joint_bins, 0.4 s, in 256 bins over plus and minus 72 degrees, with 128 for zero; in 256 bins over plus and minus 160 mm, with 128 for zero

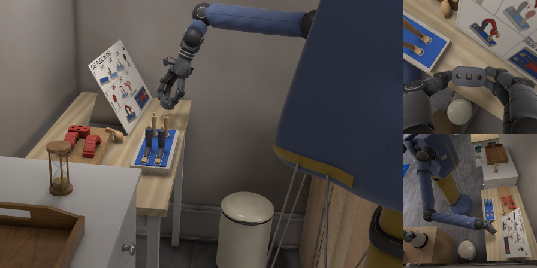R joints 58 49 -59 77 -74 -8 137, 887 -401 111, 19 30 -93, 87 -50 1, 66, tips 0 -47 176, 15 41 178, -15 41 178. Torso joints 840. Base. Camera -240 1052 801, 50 -76 -41, -82 -57 6

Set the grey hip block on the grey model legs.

143 130 106 144 129 140 124 86 128 128 128 128 128 128 128 128 128 129 128 128 128
